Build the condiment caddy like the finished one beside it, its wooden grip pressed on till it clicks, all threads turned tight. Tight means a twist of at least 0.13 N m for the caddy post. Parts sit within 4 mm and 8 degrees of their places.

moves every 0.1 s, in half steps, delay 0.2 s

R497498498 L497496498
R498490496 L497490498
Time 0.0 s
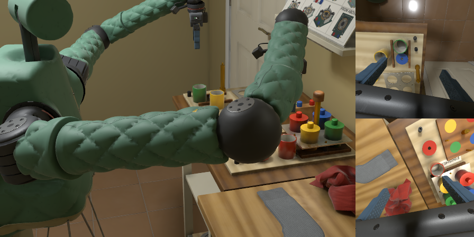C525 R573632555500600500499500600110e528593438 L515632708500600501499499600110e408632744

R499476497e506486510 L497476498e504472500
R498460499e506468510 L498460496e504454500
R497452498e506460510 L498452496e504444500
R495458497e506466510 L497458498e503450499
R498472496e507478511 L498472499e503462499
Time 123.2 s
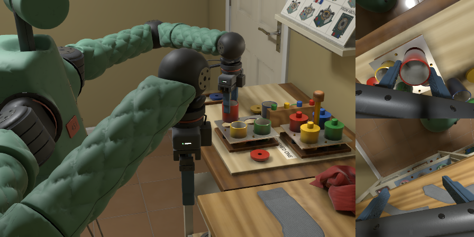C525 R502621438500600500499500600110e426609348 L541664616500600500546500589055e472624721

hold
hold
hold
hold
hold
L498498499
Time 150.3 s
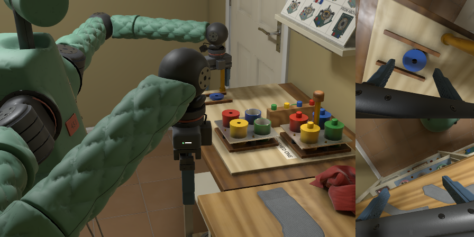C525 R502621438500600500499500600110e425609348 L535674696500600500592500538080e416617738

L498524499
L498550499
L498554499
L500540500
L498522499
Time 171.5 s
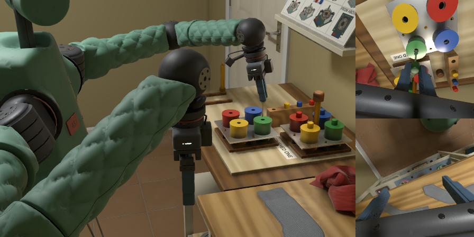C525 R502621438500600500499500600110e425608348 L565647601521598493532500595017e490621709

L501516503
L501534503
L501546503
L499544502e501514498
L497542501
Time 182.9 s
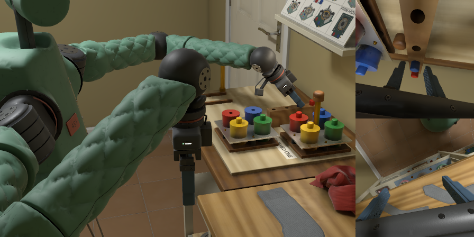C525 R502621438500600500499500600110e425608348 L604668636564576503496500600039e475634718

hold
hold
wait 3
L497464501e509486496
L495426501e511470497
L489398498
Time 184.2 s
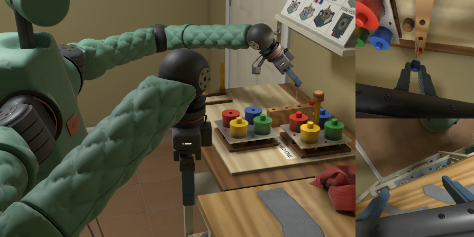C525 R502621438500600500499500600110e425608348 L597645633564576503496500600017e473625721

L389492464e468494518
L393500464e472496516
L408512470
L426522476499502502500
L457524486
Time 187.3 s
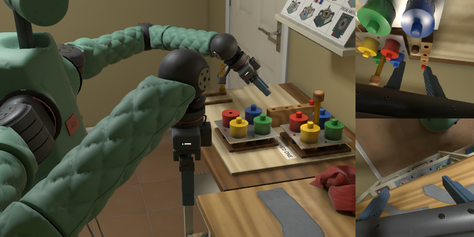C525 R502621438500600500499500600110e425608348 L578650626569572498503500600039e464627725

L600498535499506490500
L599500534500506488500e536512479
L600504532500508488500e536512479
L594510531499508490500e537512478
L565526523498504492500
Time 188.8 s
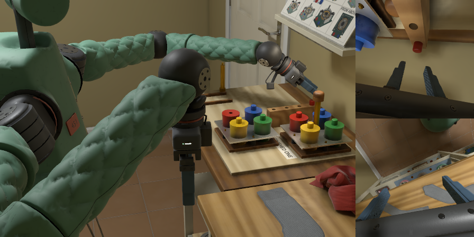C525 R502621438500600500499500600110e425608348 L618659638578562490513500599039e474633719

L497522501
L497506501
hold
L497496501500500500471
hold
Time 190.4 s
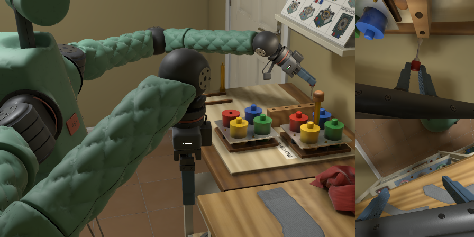C525 R502621438500600500499500600110e425608348 L612645636577562486518500598017e471628722

L392468470500520500500
L389482468500522500500
L390490469499520502500
L390494469499520502500
L389496468500520500500e437486523
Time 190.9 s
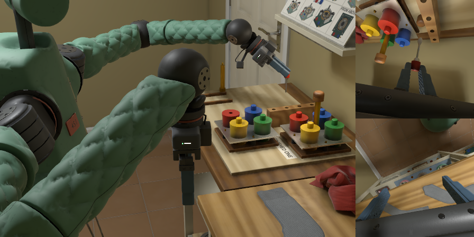C525 R502621438500600500499500600110e425608348 L585637628573562472536500593017e454624730

L387498467500520500500e434484524
L387500467499520502500
L387508467499522502500
L393514468500520500500
L410528474500518500500
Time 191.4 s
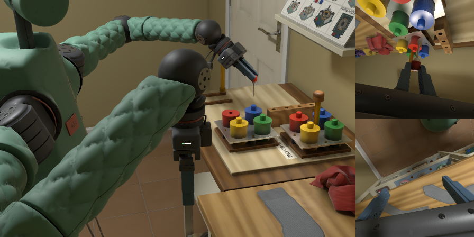C525 R502621438500600500499500600110e425608348 L556637620567562460552500586017e436620735

L434538481499516502500
L466536491499510502500
L488526497
L497512498500502500500
L498502499
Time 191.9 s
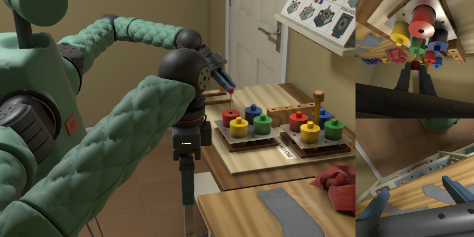C525 R502621438500600500499500600110e425608348 L542646616562562453561500579017e426619737

hold
hold
L497516501
L497536501
L496546502
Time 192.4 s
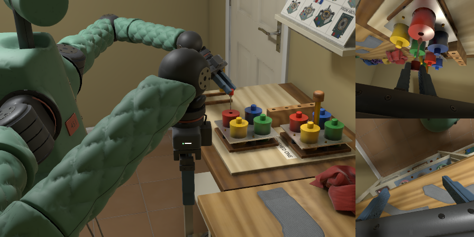C525 R502621438500600500499500600110e425608348 L542647616562562452561500579017e425619737

L497546501
L497542501
L497540501
L499530502
L498520499500500500514
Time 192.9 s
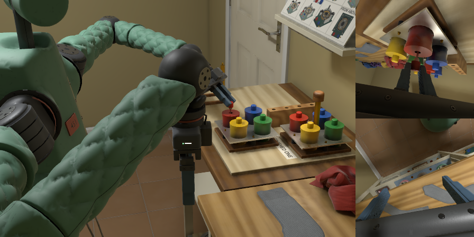C525 R502621438500600500499500600110e425608348 L541660616562562452561500579017e425621737

L498508499
L497502501
hold
hold
hold
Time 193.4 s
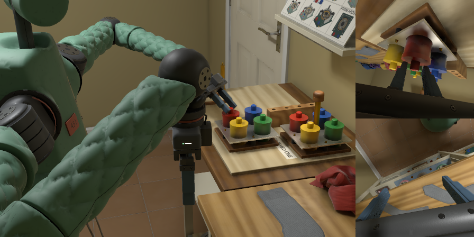C525 R502621438500600500499500600110e425608348 L541663616562562452561500579031e425622737

L499466502502498501500
L498434508502496504500
L499420529507492509500
L499426556509488512507
L500448582510486515500
L502472602511486516500
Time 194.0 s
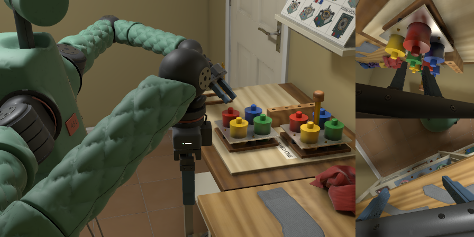C525 R502621438500600500499500600110e425608348 L542650620561567457558500582031e423619738

L502488609511484516500
L502494609509484517500
L501494608509486517500
L501492608509486517500
L501492608509486517500
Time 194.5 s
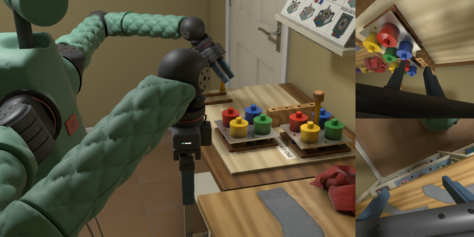C525 R502621438500600500499500600110e425608348 L542645647555579471546501589038e411614739

L501492610509486517500
L501492608509486517500
L499492607507484516500
L500492609506484517500
L500492605506486517500
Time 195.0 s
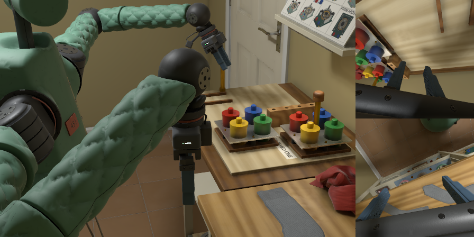C525 R502621438500600500499500600110e425608348 L543644673546587482536500593038e406612739

L500492605508486519500
L499494607508486519500
L499496602506486517500
L500502598504486516500
L498520573504488516500
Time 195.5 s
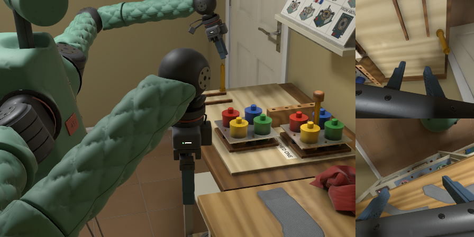C525 R502621438500600500499500600110e425608348 L543643704531595493522500598038e405612739

L497534540503490511500
L498524515
L498504503502498501500
hold
hold
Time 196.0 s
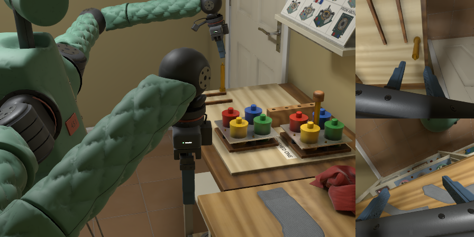C525 R502621438500600500499500600110e425608348 L543648718522598496514501599038e407613739

hold
L498498499
hold
L498496496
hold
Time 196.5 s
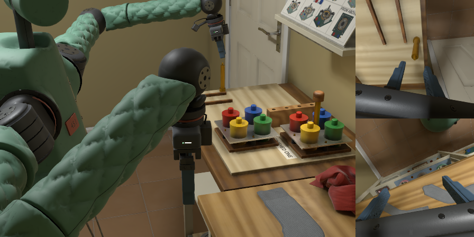C525 R502621438500600500499500600110e425608348 L543648718522598497513500599038e407613739

L499496497
hold
hold
L497526498
L495558497
L497576498
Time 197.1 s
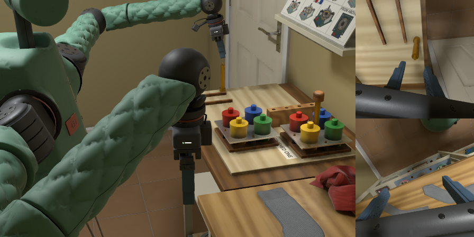C525 R502621438500600500499500600110e425608348 L543650718522598497513500599038e407613739

L499574497
L499558497
L497540498
L497520498
hold
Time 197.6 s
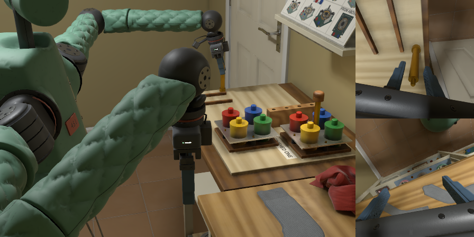C525 R502621438500600500499500600110e425608348 L543668718522598497513500599038e406613739

hold
L498494499500500500471
L498496499
hold
hold
hold
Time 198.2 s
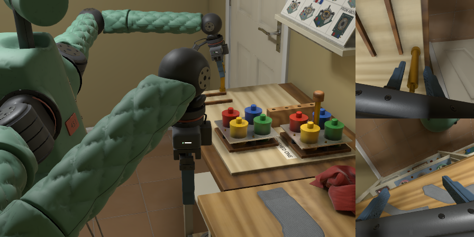C525 R502621438500600500499500600110e425608348 L543669718522598497513500599025e406613739

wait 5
L498494496
hold
hold
hold
L497460498
L498424496
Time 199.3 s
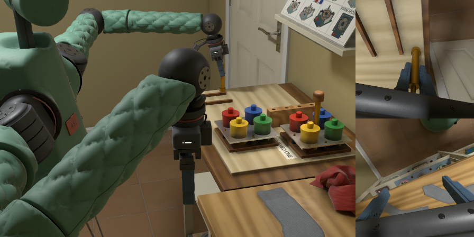C525 R502621438500600500499500600110e425608348 L543669718522598497513500599017e406613739

L499398490
L500388481
L500386469
L502394457
L506406436
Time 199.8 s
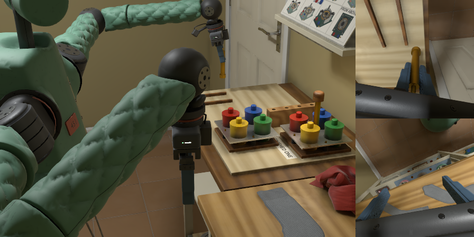C525 R502621438500600500499500600110e425608348 L543647715522598497513500599017e409613739

L506426420
L507452404
L507474392
L508496386e567514494
L508508386e569512490
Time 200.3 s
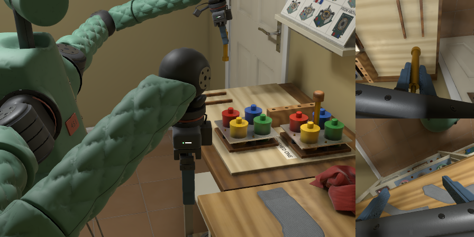C525 R502621438500600500499500600110e425608348 L545629696522598497513500599017e422616738

L508512386
L507514388
L506512389
L506512389
L507514388
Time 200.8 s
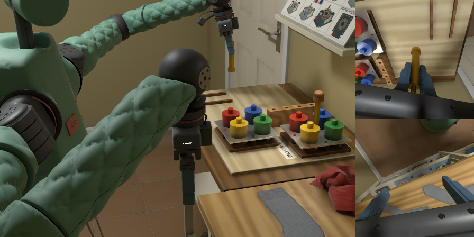C525 R502621438500600500499500600110e425608348 L548632666522598497513500599017e439620734

L509514389e592520467
L507514388e596518460
L508514390500500500500e596520457
L506522389e597524451
L507528395e587524452
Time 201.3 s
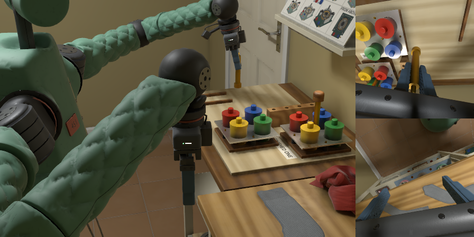C525 R502621438500600500499500600110e425608348 L550636636522598497513500599017e463625726

L507542399e581528451
L505554414
L501564440
L500558472
L499536495
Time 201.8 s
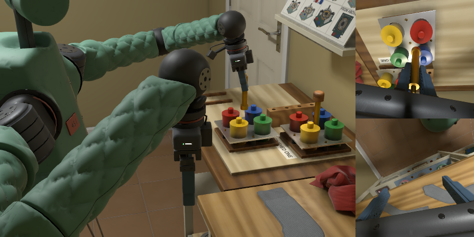C525 R502621438500600500499500600110e425608348 L553648610522598497513500599017e480633715

L497512501
hold
hold
hold
hold
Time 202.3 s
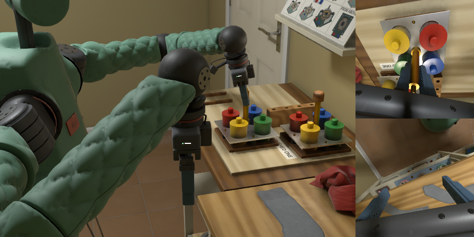C525 R502621438500600500499500600110e425608348 L553654608522598497513500599017e480635715

hold
hold
hold
L497498505
hold
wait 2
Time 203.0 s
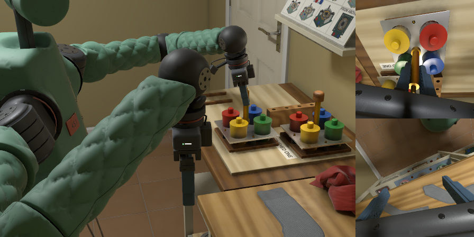C525 R502621438500600500499500600110e425608348 L553654608522598497513500599017e480635715

L498500503
L498504503
L498506503
L498508503
L499508502
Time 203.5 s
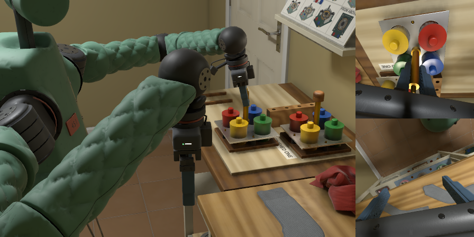C525 R502621438500600500499500600110e425608348 L553655609522598497513500599017e479635715

L499508502
L499506502
L498502503
hold
hold
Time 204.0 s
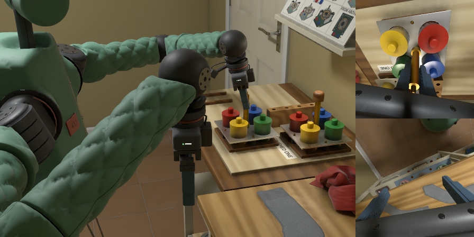C525 R502621438500600500499500600110e425608348 L553658609522598497513500599017e479636715

hold
L498498503500512500500
L498498503498522499500
L498498503498530499500
L498498503500534500500
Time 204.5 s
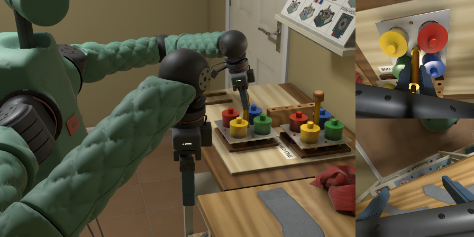C525 R502621438500600500499500600110e425608348 L553658609521598496521500598017e478636716

L498498503498536499500
L498498503498536499500
L498498503500536500500
L498498503500536500500e499498502
L498498503498532499500
